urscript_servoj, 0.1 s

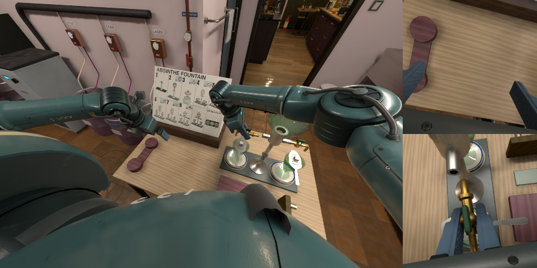R joints 91 -12 -113 55 -93 104 148, 499 -21 235, 4 -60 -80, -99 -10 3, 17. L joints 24 86 -35 135 -116 72 51, 366 330 243, 34 0 -94, 0 -100 0, 110. Torso joints 497. Base. Head 20 49. Camera 103 27 642, 62 23 -75, 35 -94 0
servoj([1.5928, -0.2139, -1.9803, 0.9542, -1.6148, 1.8184, 2.5899]) # right
rq_move(217) # right
servoj([0.4194, 1.4973, -0.6112, 2.3582, -2.0244, 1.2545, 0.8885]) # left
rq_move(0) # left
set_torso([0.497])
set_base([0.000, 0.000, 0.0000])
set_head([0.3560, 0.8504])

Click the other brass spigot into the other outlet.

servoj([1.5664, -0.2411, -1.9893, 0.8398, -1.6158, 1.8231, 2.5899]) # right
rq_move(238) # right
servoj([0.4191, 1.4983, -0.6112, 2.3586, -2.0241, 1.2534, 0.8887]) # left
set_base([0.000, 0.000, 0.0002])
